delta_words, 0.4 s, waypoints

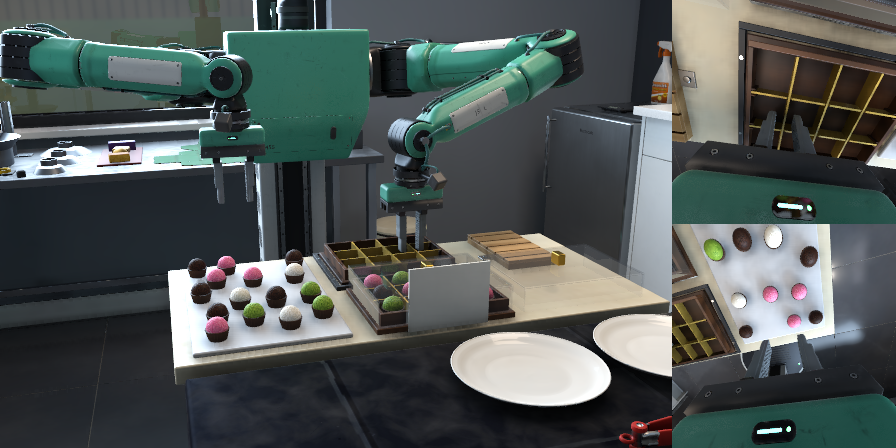R -186 285 1193, 0 100 0, -98 0 -19, 39. L 138 409 1269, 0 100 0, -97 0 -25, 24. Base. Camera 1205, -1 28 96, 100 2 0

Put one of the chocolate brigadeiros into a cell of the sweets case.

R right 60 down 51 away 25 cw 12 L up 1 B500500500
